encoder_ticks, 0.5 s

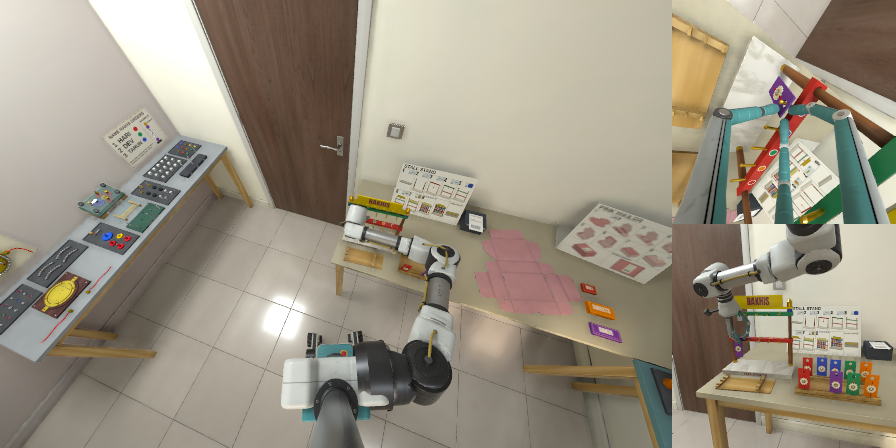R joints 69 33 -90 96 44 -77 86, 701 -147 153, 43 -13 -89, 86 -25 45, 16, tips 0 -15 200, 11 8 198, -13 8 199. Torso joints 466. Base. Camera 48 -10 1197, 53 -1 -85, -3 -100 0
2839,2427,1022,3138,2553,1169,3023,16,0,-15,200,11,8,198,-13,8,199,466,0,0,2048

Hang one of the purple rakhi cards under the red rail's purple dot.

2835,2429,1020,3188,2513,1136,3072,19,0,-16,200,14,8,200,-13,8,199,466,0,0,2048
